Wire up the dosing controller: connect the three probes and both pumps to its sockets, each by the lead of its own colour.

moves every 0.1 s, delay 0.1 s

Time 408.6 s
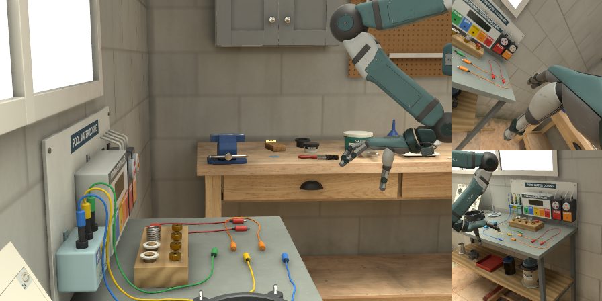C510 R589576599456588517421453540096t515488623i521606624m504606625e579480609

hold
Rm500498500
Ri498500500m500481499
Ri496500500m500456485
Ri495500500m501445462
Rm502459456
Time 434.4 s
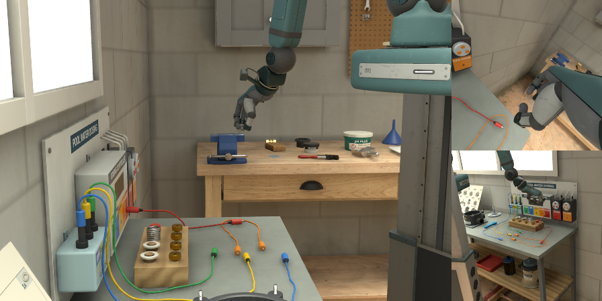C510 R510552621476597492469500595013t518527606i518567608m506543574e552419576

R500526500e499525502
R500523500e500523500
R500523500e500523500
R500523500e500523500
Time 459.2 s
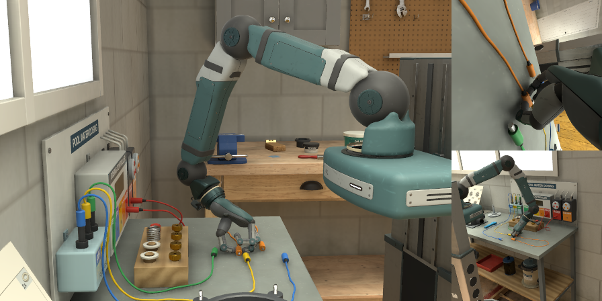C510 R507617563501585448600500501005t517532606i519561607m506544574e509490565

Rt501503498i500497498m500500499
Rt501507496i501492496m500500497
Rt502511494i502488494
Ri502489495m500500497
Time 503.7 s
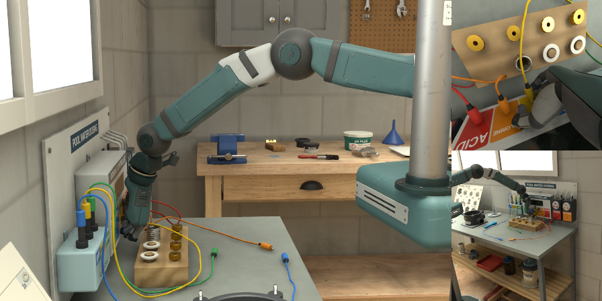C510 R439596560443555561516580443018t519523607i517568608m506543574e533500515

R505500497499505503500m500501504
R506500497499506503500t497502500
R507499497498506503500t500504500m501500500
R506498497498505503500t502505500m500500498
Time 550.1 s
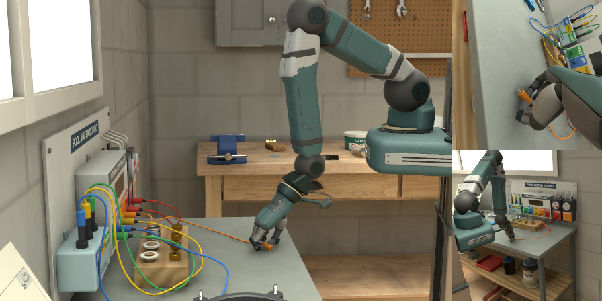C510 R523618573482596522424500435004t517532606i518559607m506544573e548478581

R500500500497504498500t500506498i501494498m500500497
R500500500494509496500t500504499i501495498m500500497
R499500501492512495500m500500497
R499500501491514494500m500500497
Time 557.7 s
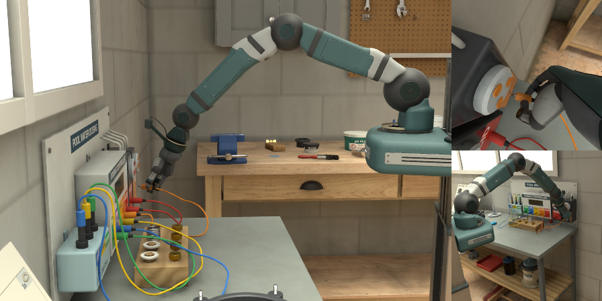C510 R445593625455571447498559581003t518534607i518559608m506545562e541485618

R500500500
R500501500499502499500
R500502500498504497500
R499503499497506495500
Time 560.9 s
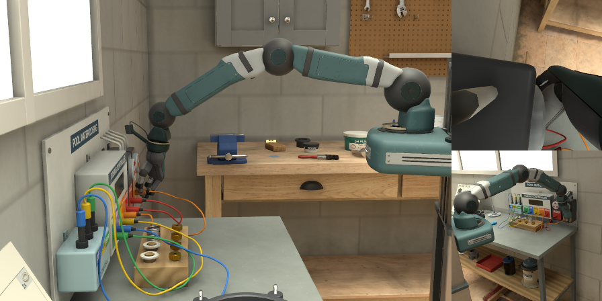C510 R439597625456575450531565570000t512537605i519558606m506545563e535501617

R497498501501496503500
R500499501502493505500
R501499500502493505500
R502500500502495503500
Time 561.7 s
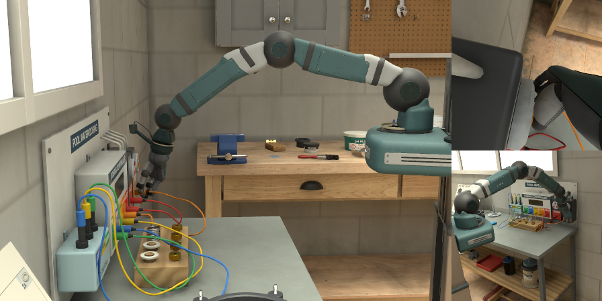C510 R439597624456573449520564574001t515536606i519558607m506545563e536496617

R501499501t501508496i501492497
R504495504t500499500i500501500
R508490506500501500500t500497500i500502500
R518485506t500496499i500504499
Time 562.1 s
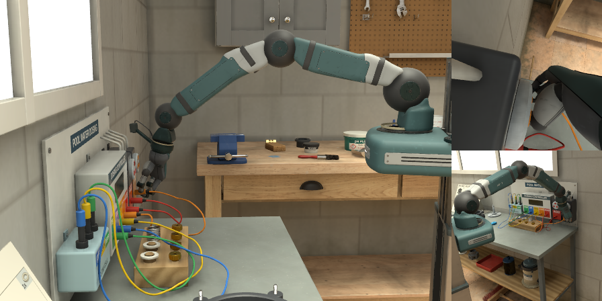C510 R440596625456573449520564574004t515534607i518560608m506545563e536496617

R526482504500500502500t501491501i499507499m500499505
R531485497503495509500t502494501m500498507
R532490491506489517500t502497500m500498507
R530494486509486521500i500501501m500500506
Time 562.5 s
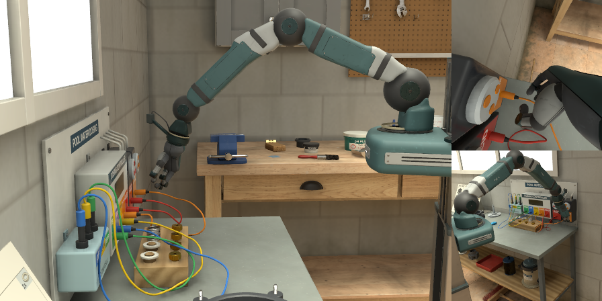C510 R451590625451571449512563577014t516527607i517566607m506544568e542482618

R525496483510485521500m500500505
R521499482511485521500t501500500
R518500481511486521500
R516500481512487521500
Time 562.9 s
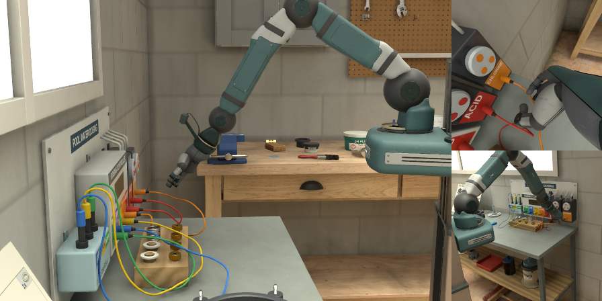C510 R461588619442562447477549584013t517527606i517567608m506543574e549471615

R516500479512487522500
R516501478513488522500
R516501477513489521500
R515501478512490519500
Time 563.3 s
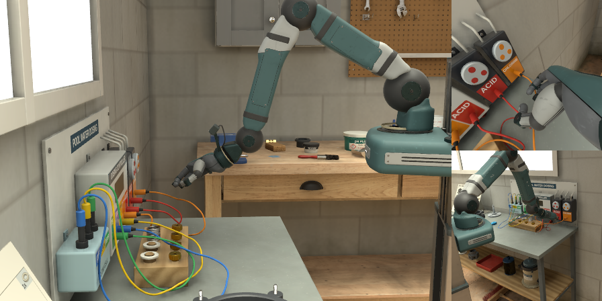C510 R467587611434553447450522584014t517527606i517567608m506543574e548472612

R513501479510492517500
R511501482507494513500
R508501485504496508500
R505501491502498504500
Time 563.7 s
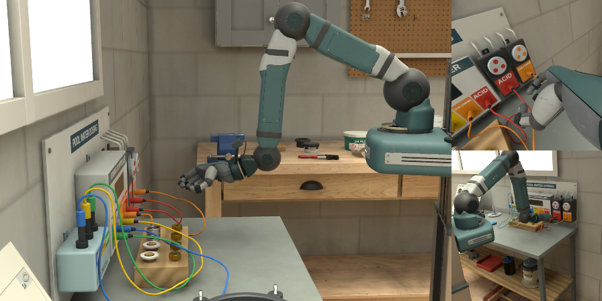C510 R473587603429545446439499579014t517527606i517567608m506543574e543479609

hold
hold
hold
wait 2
Rt501498504i499504505
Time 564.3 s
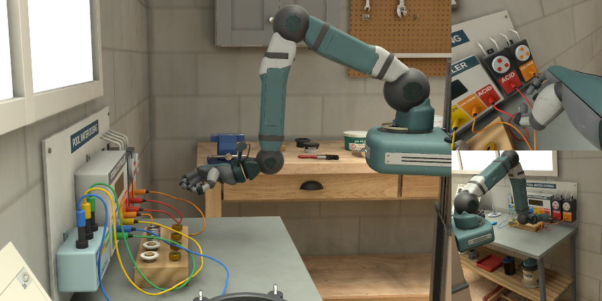C510 R473588601429544445438497578014t517527606i517567608m506543574e542481608

R500499500500500500500t500488514i497516515
Rt501474517i497529516
R500500500t498468512i499532508
Rt499473503
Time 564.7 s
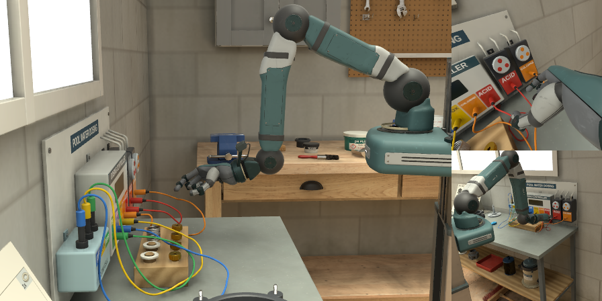C510 R473587601429544445438497578044t518509623i514591625m506543574e542480608

Rt497486499i501509499
Rt499494499
hold
Rt500499500
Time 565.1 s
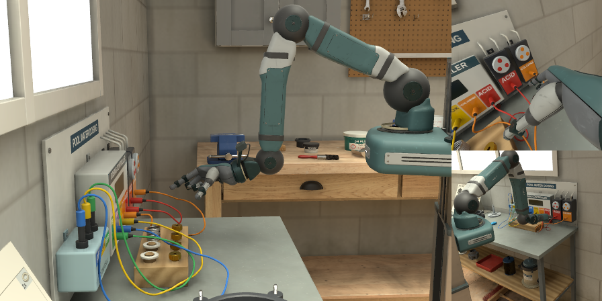C510 R473587601429544445438497578072t515488623i515606624m506543574e542481608

Rt499505501i500495501
Rt499513501i500489501
Rt500513501i500486501
Rt500512500i500487500
Rt500512500i500487500
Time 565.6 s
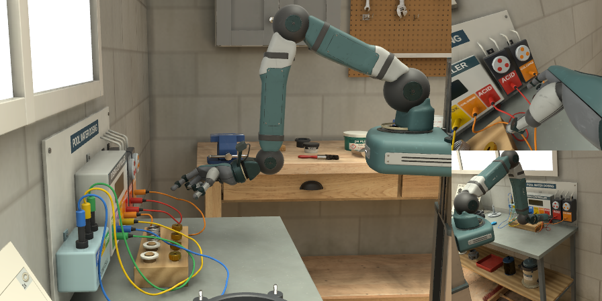C510 R473588601429544445438497578055t515499624i515594625m506543574e542481608

Rt500512500i500487500
Rt500513500i500487500
Rt500511500i500488500
Rt500509500i500488500
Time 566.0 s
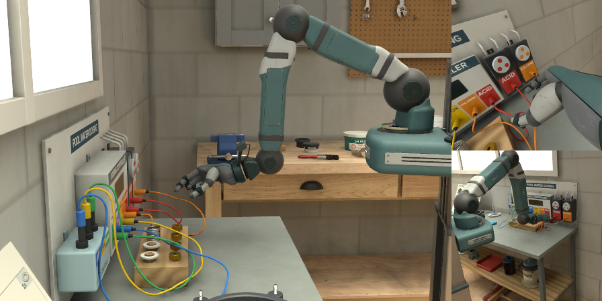C510 R473588601429544445438497578033t515513625i515578625m506543574e542481608

Rt500509500i500489500
Rt500509500i500490500
Rt500510500i500495500
Rt500501500i500499500
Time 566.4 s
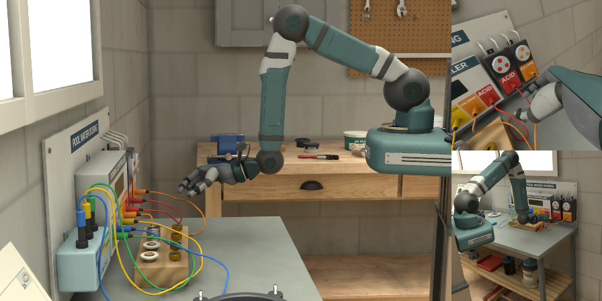C510 R473588601429544445438497578014t515524625i515564625m506543574e542481608

Rt501504499i501494499m500500499
Rt500504500i500498500m500500501
Rt500505499i500497499m500501500
Rt500503500i500501500m500500501
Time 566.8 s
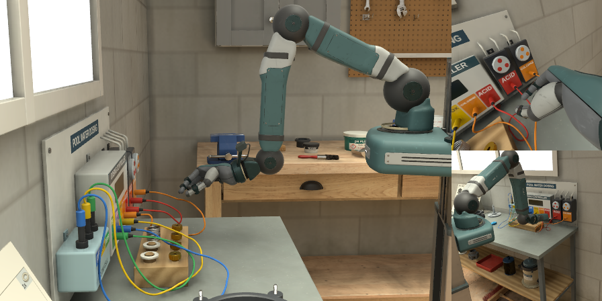C510 R473587601429544445438497578006t515530624i516559625m506543574e542481608

Rt500503499i500497499m500500499
R499500499t500499500i500502500m499500500
R495500498499500498500t500503499i500497499m500500499
R490500496499499497500t500508498i501493498m500500497
R486501495499499496500t501511497i502490497
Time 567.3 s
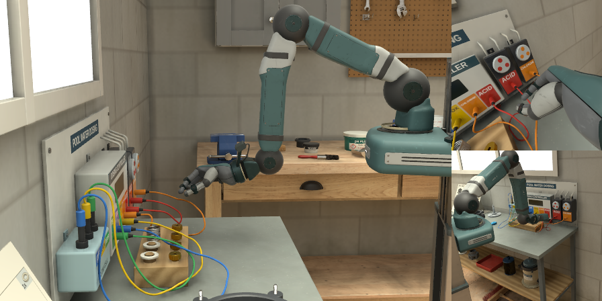C510 R473588601430545445438498578003t515533624i516559624m506544574e542480608

R484502495499499496500m500500497
R484503495498500496500t500493502i499508502m500500502
R484503495498500496500i498508503
R484504495498500496500
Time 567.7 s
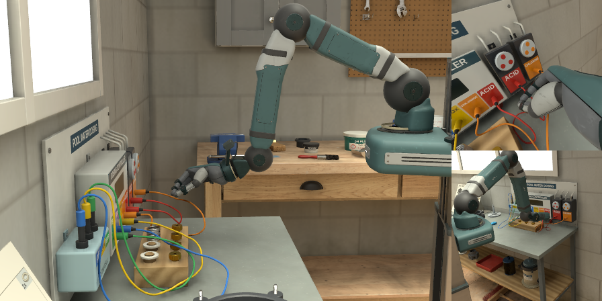C510 R466589598433547443437503577000t516540622i517553623m506544571e542480607

R484505495498500496500t499497501i499503501m500500502
R485507495498500496500m500500501
R486508495498500496500
R487509496498500497500
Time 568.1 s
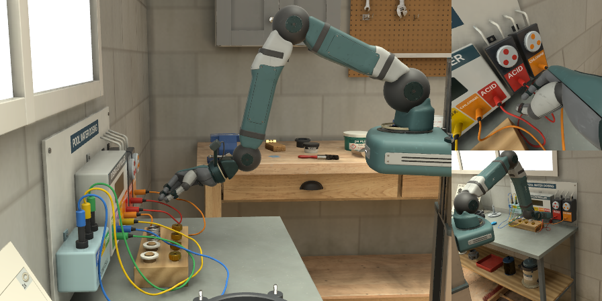C510 R460591596436549442437509577004t515533624i515560625m506543574e541482605

R487510496497501498500
R488512497497501498500
R490513497497501498500
R491514497497501499500
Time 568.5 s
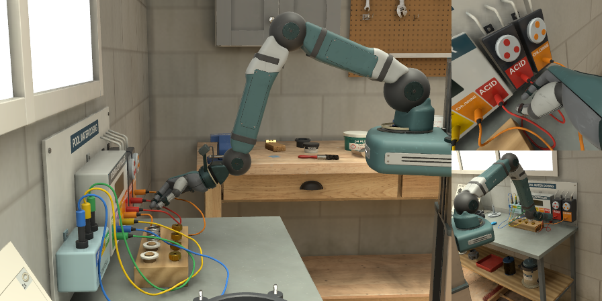C510 R454595594437549440438514577005t515533624i515561625m506543574e539486604

R491514497498501499500
R490515497499500500500
R490514497
R491513497500500503500
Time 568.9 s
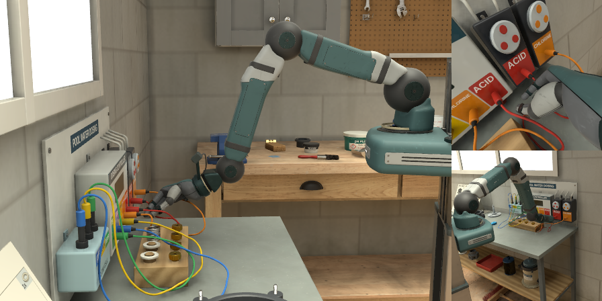C510 R451600593437549439439517577005t515533624i515561625m506543574e537492604

R492513496500500504500
R493510496499500504500
R495507496499500503500
hold
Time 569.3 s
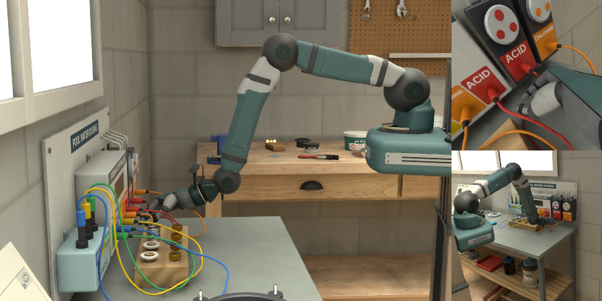C510 R447605592435545439438515577004t515533624i516560625m506543574e534499604

Ri500501500
R499500498
hold
R499501498t500494500i499508500
R497503497500500501500t500488500i499516500
R495505496499500502500i499517500
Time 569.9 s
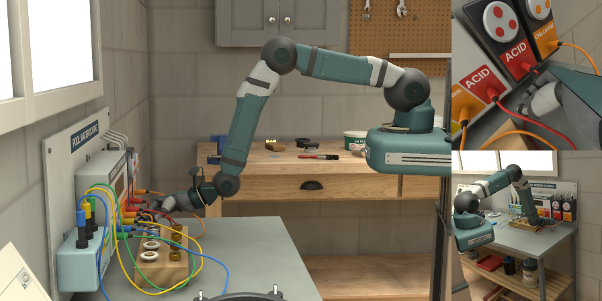C510 R447606592434544439438514577006t515532624i516562625m506544574e534500603

R493507495499500503500i500513499
R492507494499500504500i500507499
R492507494499500504500
R491506495498500505500t501507499i501498500
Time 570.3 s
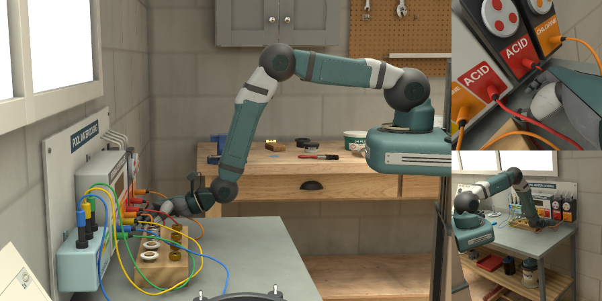C510 R444609591433541438437512577025t515521624i515579625m506544574e533505603

R491506496498500505500t501512498i501490500m500500497
R490506496499500504500t501516497i501485499
R490505497499500504500t500494501i500497501m500500501
R491505497499500505500i499502501
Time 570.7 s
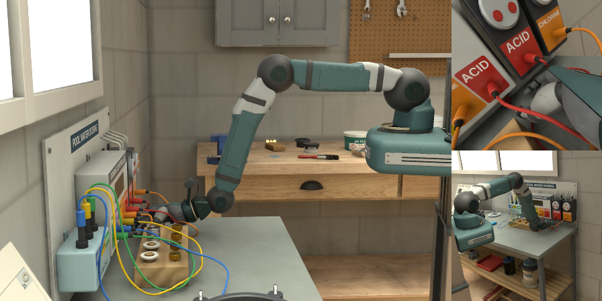C510 R440611589430535437436510576011t516532623i516571624m506544572e532512602

R490504497499500504500
R490503497499500503500
R491503497500500502500t500499500
R492502498500500502500
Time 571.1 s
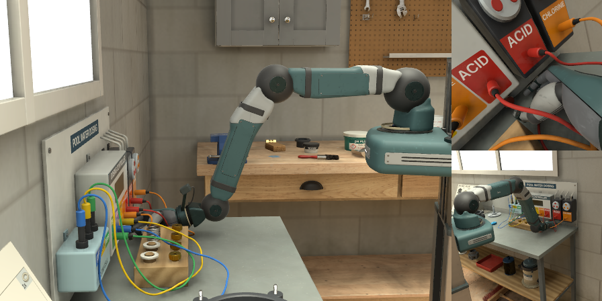C510 R436612588429530437436508576022t515521625i515573625m506543574e531518601

R494501498
R496500499500500501500
R498500499
R499500500
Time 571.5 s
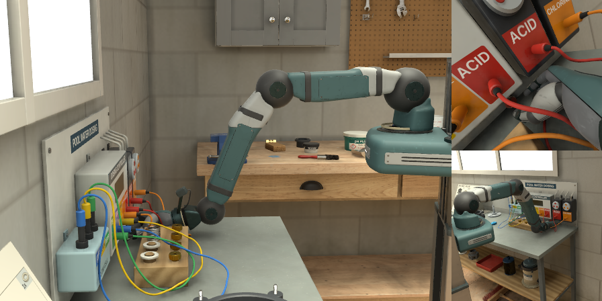C510 R433613587428528436435506576022t515521624i515573625m506543574e531521601

hold
hold
R497501499499500501500t500503500i500497500
R495501498t500507499i501493499m500500498
R493501496499500502500t500503500i500498500m499500500
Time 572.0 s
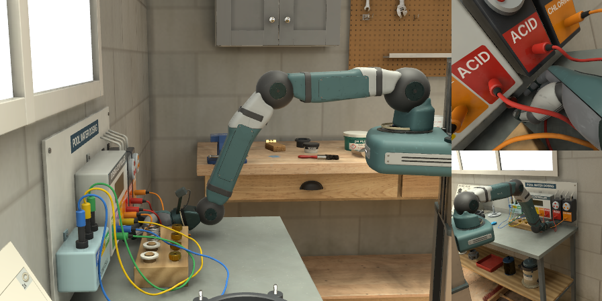C510 R433613586428528436435506576021t515522624i515572625m506543574e531522601

R492501496498500502500t500499500
R492501495m500500501
R492500495499499501500t500498500
R492500495
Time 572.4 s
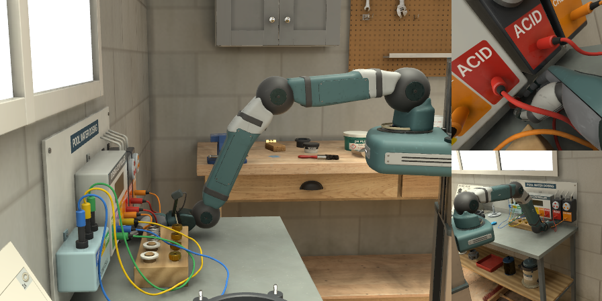C510 R429613584428525435434507575018t515524624i515570625m506543574e531525600

R494500497
R495500498
R497500499500500500500
R498500500
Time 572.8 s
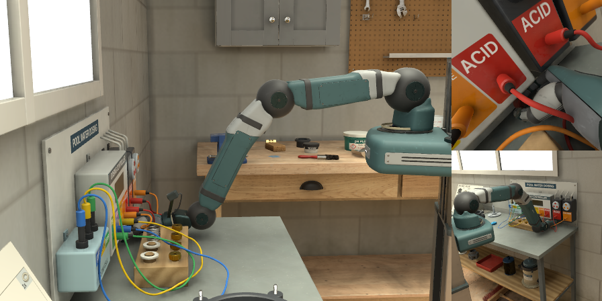C510 R427613582429525434434506575019t515523624i515570625m506543574e532527599

hold
Rt500501500i500499500
Rt500505499i500496499m500500499
Rt501509498i501492498m500500497
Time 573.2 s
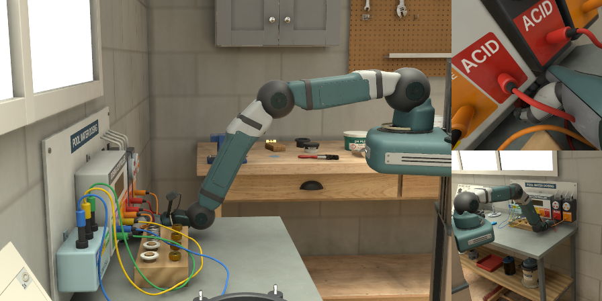C510 R427613582429525434434506574018t515523624i515569625m506543574e532527599

Rt501512498i501489498
Rm500500497
Ri501492498m500500497
Rt500509498i501490498m500500497
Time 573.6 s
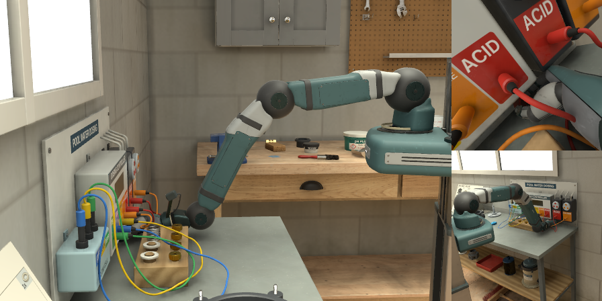C510 R426613582429525434434506574010t516529624i516565625m506543571e532528599

R498500500t500509498i501491498m500500497
R497500499m500500497
Rt500508498i501494498m500500497
Rm500500497
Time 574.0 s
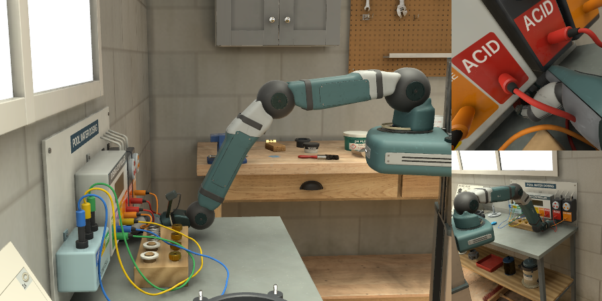C510 R426613582429525434434506574008t515530624i516562624m507543567e532528599

Rm500501498
hold
hold
Rt500504499i500497499
R498501500t501500500i500499500m500499500
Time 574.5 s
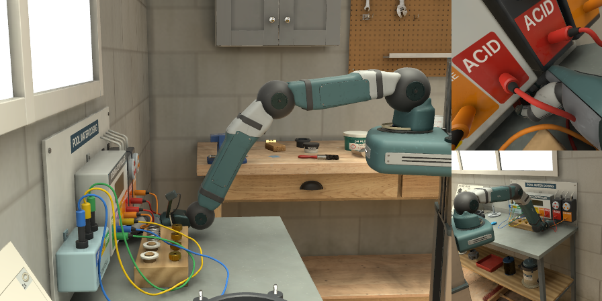C510 R426613582429525434433507574008t515530624i516562624m507544564e532528599

R499501501t500501500i500499500
R501501503t500501500i501500500
R503500504
R505500506
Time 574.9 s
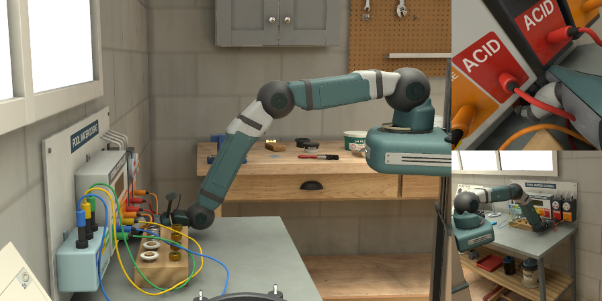C510 R427613582429525434434506574010t516528624i516562624m507543564e532528599

R506499506499501501500i500499500
R506498505496501502500t500499500i499501501m500500505
R504496503495501502500i499503501m500500506
R503496502495501502500
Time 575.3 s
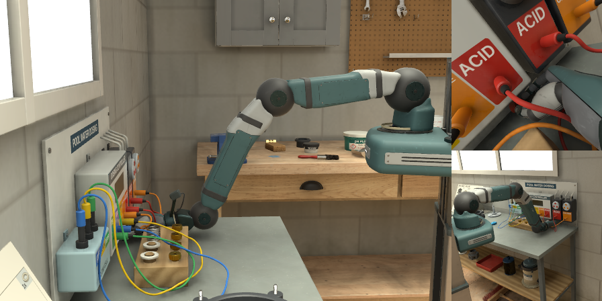C510 R429613584428523435434507575008t516530624i516562624m507543565e531526600

R501496501495501502500
R501497501495501503500t500499500i500501500m500500502
R500497501496501502500m500500502
R500498501m500500502
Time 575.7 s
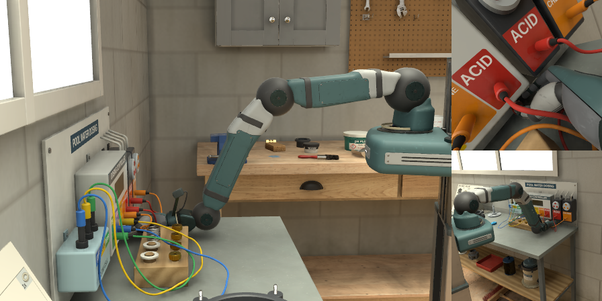C510 R430611584426516434435511576011t516528624i516565625m507543570e531526600

R500499501498500501500m500500502
R500500501499500501500m500500502
Rm499500502
hold
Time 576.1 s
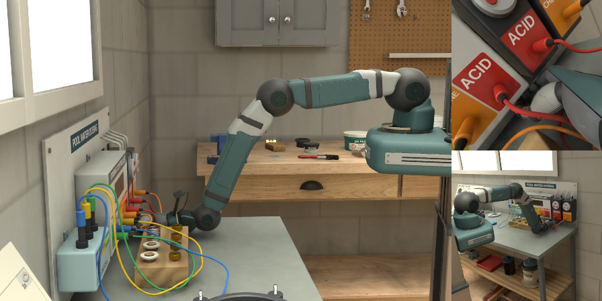C510 R430610584426513434436512576011t515528624i516566625m507543572e531526600

hold
R498500498t500504500i500496500
R496499496
R493499495t500501500i499500500
R492500495500499500500t500504499i500496499m500501499
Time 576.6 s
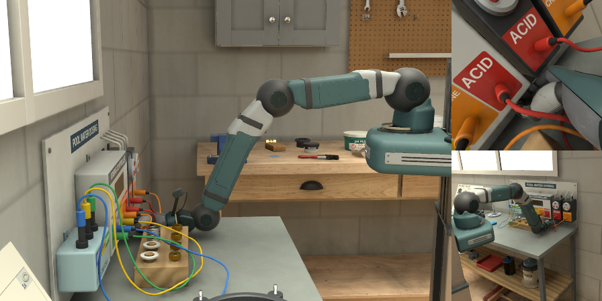C510 R429610583426513434435512575008t516531624i516563625m506543574e532527599

R493501495t499500500i500498500m500501500
R494500495t500504499i501494499m500500499
R495499496t500508498i501492498m500500497
R496499498t500499500i499500500m500500501
